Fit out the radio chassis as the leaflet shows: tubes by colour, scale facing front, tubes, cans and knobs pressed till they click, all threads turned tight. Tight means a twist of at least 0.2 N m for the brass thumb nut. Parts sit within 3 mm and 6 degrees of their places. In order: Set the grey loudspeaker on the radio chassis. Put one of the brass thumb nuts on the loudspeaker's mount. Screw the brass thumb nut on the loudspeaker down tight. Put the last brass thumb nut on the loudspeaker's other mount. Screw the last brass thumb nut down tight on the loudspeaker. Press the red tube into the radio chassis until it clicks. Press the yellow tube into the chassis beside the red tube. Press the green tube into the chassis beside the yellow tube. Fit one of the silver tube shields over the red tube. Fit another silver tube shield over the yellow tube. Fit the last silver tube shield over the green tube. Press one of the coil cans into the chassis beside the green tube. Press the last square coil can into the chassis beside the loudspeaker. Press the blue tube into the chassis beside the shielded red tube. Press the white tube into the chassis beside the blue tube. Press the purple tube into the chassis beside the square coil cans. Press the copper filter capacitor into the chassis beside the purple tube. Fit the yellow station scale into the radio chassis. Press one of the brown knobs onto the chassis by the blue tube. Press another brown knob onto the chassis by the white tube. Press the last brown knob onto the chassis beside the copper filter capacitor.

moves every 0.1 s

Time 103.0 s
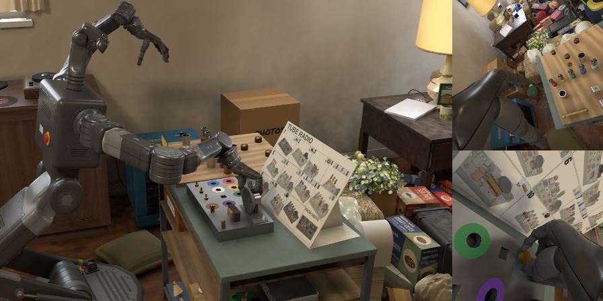C523 R525733698505592461599499512007t508531625i522562625m507545569r491541562l479540556e460676645 L429647833500600500412500452096t515512623i521394624m504394625r487393622l472396602e356635869

Ri496486495
hold
Rt504499500i498501500
Rt503496500i499504500
Rt502495499i500504499
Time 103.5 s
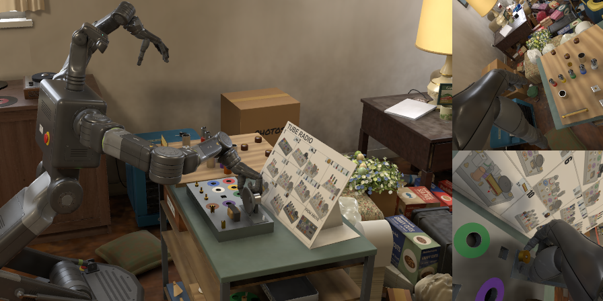C523 R525733697505592461599500512012t516529625i515566626m507545569r491541562l479540556e460676645 L429647833500600500412500452096t515512623i521394624m504394625r487393622l472396602e356635869

Rt497497499i504503499
Rt490500500i510500500
Rt485505500i514495500
Rt486507500i512493500
Rt495509500i505492500
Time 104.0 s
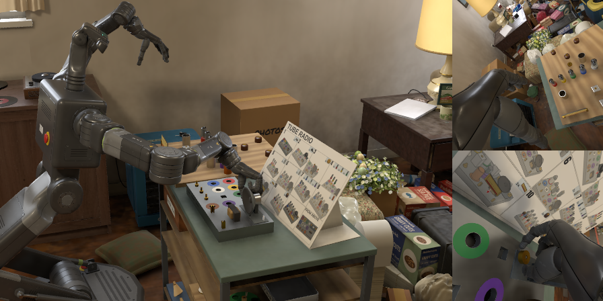C523 R525732697505592461599499511009t502530624i529563625m507545569r491541562l479540556e460676645 L429647833500600500412500452096t515512623i521394624m504394625r487393622l472396602e356635869

Rt504512499i497489498
Rt511515498i493486496
Rt514510499m500500501
hold
Rt514510498i494490496
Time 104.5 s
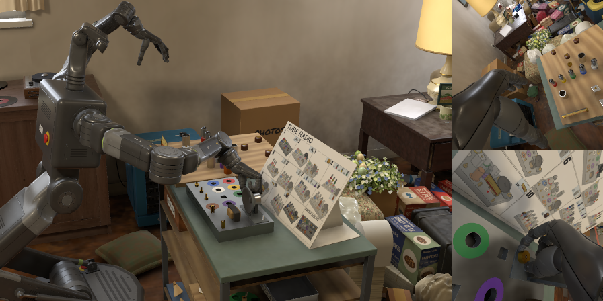C523 R525732697505592461599499511002t503534625i528558625m507545570r491541562l479540556e460676645 L429647833500600500412500452096t515512623i521394624m504394625r487393622l472396602e356635869

Rt514511497i493490495
Rt514512496i493489495
Rt514514496i494488495
Rt513515495i495487495
Rt512516495i495486495
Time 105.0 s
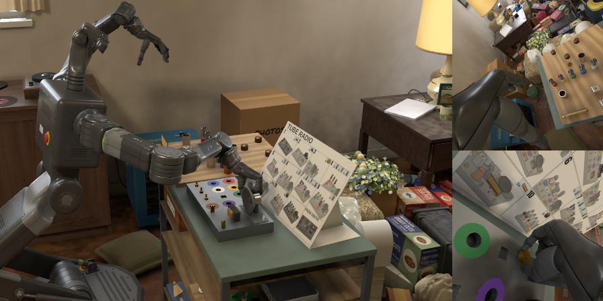C523 R525733697505592461599499512008t509531625i521562625m507545570r491541562l479540556e460676645 L429647833500600500412500452096t515512623i521394624m504394625r487393622l472396602e356635869

hold
Rt505500500i497501500
Rt503497500i499503500
Rt503495500i500505500
Rt499497499i501503499
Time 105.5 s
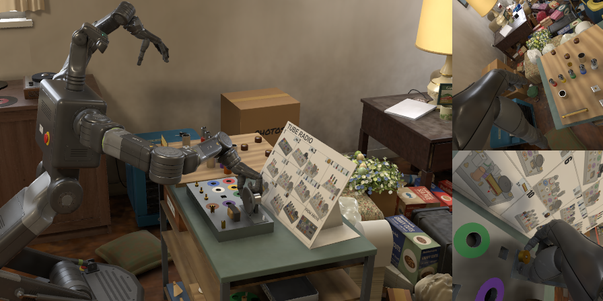C523 R525733697505592461599499512013t516528625i515567625m507545570r491541562l479540556e460676645 L429647833500600500412500452096t515512623i521394624m504394625r487393622l472396602e356635869

Rt492499500i507501500
Rt486503500i512497500
Rt485507500i514493500
Rt492508499i509492499
Rt502511499i501490498
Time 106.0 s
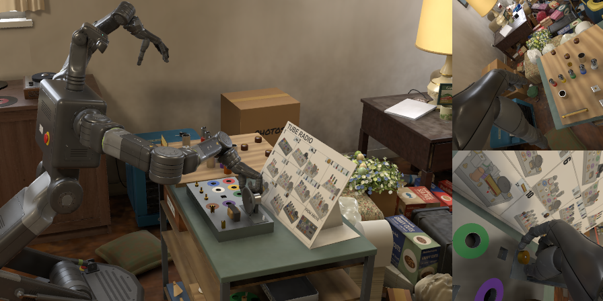C523 R525732697505592461599499511009t501530625i529563625m507545570r491541562l479540556e460676645 L429647833500600500412500452096t515512623i521394624m504394625r487393622l472396602e356635869

Rt509514499i494487497
Rt512514498i493486496
Rt514510499i494490497
Rt514510498i494490496
hold
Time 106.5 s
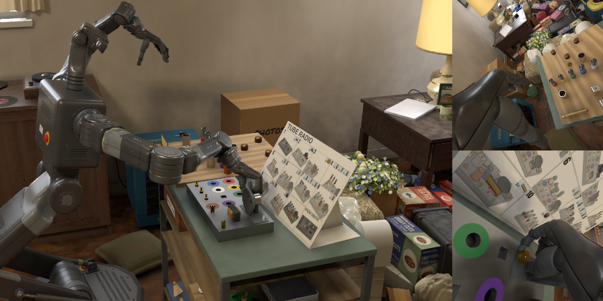C523 R525732697505592461599499512003t502534624i527559625m507545570r491541562l479540556e460676645 L429647833500600500412500452096t515512623i521394624m504394625r487393622l472396602e356635869

Rt515511497i494489495
Rt515513496i494489495
Rt515514495i493488494
Rt514515495
Ri497486495
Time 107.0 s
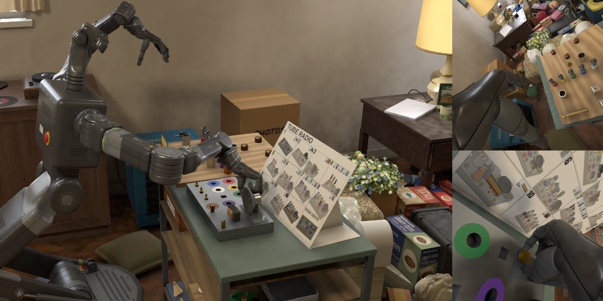C523 R525733697505592461599499512008t510531624i518563625m507545570r491541562l479540556e460676645 L429647833500600500412500452096t515512623i521394624m504394625r487393622l472396602e356635869

hold
Rt506499500i498502500
Rt505496500i498505500
Rt503496500
Rt496498500i504503500
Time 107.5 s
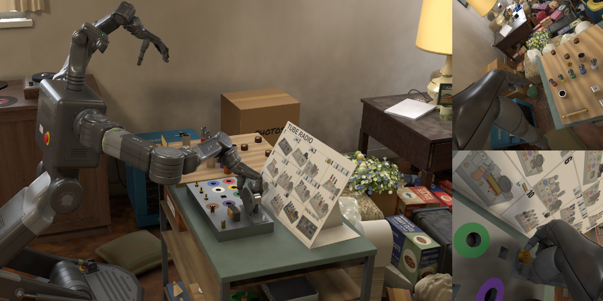C523 R525733697505592461599499512013t516528624i515567625m507545570r491541562l479540556e460676645 L429647833500600500412500452096t515512623i521394624m504394625r487393622l472396602e356635869

Rt489501500i511499500
Rt485505500i514495500
Rt488508500i511492500
Rt497510499i504491499
Rt506513498i496488497
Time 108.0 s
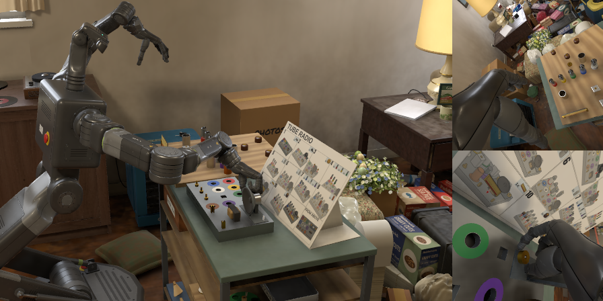C523 R525732697505592461599499511004t500533625i530560625m507545570r491541562l479540556e460676645 L429647833500600500412500452096t515512623i521394624m504394625r487393622l472396602e356635869

R499501500t512514498i493486496
Rt514510499i494489497
Ri494490497
Rt514510498i494490496
Rt515511497i494490495
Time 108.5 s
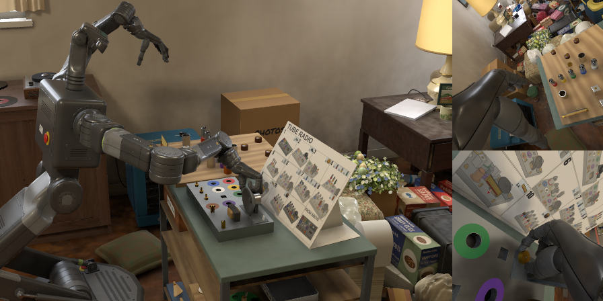C523 R525732698505592461599499512002t501534624i526558625m507545570r491541562l479540556e460676645 L429647833500600500412500452096t515512623i521394624m504394625r487393622l472396602e356635869

Rt516512497i494490495
Rt517513496i494489495
Rt517514496i494488495
Rt517514496
hold
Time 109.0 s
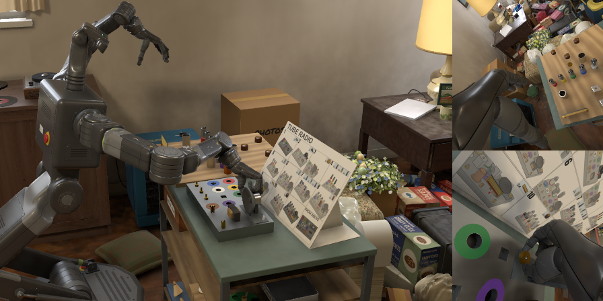C523 R525733698505592461599499512008t505530624i518562625m507545570r491541562l479540556e460676645 L429647833500600500412500452096t515512623i521394624m504394625r487393622l472396602e356635869

Rt512514496i499487496
Rt511507498i499495498
Rt511498500i498504500
Rt511496501i498506500
Rt506497500
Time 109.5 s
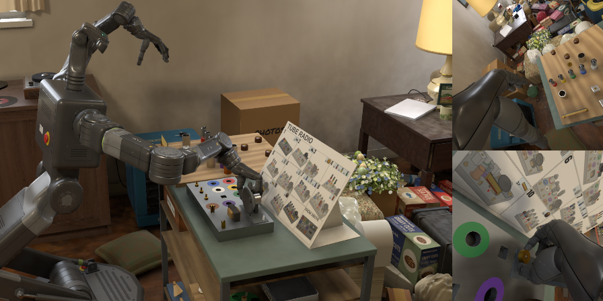C523 R525733697505592461599499512014t515527624i515567625m507545570r491541562l479540556e459676644 L429647833500600500412500452096t515512623i521394624m504394625r487393622l472396602e356635869

hold
Rt500499500
hold
Rm500500501
Rt500499500m500500502r499500502l500500502
hold
R499498501t499496500i500503500m500500502
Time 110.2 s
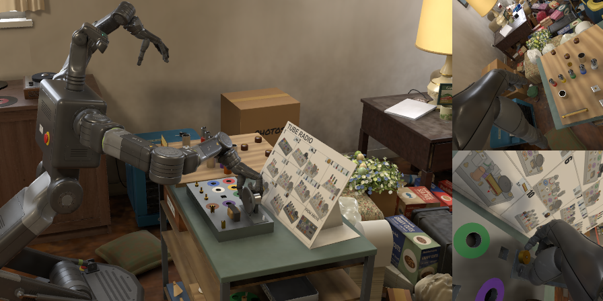C523 R525733697505592461599499512017t515525624i515569625m507545572r490541564l478540558e460676645 L429647833500600500412500452096t515512623i521394624m504394625r487393622l472396602e356635869

R498491503500499500500t499495500r500500502l500499501
R498484506501498500500m499499501
R498485505502494500500t500498500l500499501
R497490502502489500500m500499501r500499501
R497494499503487500500l501500501
